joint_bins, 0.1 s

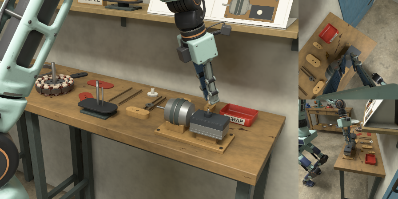R joints 26 25 18 91 -22 49 39, 603 -174 152, 28 -22 -94, -62 -79 0, 20. Torso joints 218. Base. Camera -235 -473 511, 79 47 -40, 52 -86 2

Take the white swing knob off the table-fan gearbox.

127 141 126 113 127 130 125 0 128 128 128 128
